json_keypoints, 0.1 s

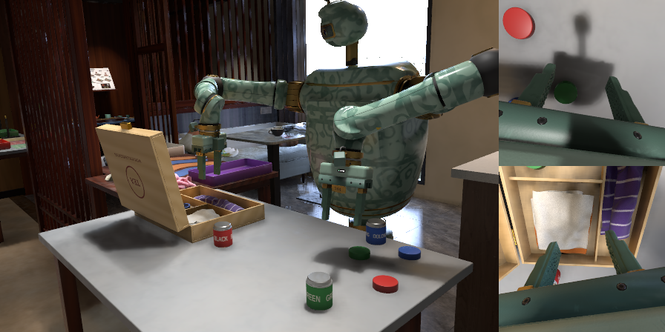R 494 -221 157, 3 -7 -100, -96 -28 -1, 60. L 452 253 116, 22 5 -97, 24 -97 0, 67. Base. Camera 1170 835 437, -61 -77 -21, -78 63 -5
{"right": {"points": [490.0, -212.9, 276.7, 532.2, -210.0, 157.4, 455.3, -232.6, 156.6]}, "left": {"points": [425.9, 246.9, 233.1, 462.4, 210.5, 116.2, 441.6, 295.4, 116.0]}, "base": [0.0, 0.0, 0.000]}

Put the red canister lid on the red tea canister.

{"right": {"points": [483.6, -213.9, 276.1, 525.2, -205.0, 156.9, 453.1, -239.9, 156.1]}, "left": {"points": [428.3, 270.7, 227.8, 464.3, 235.2, 110.5, 441.8, 319.8, 110.7]}, "base": [-0.1, 0.0, 0.000]}
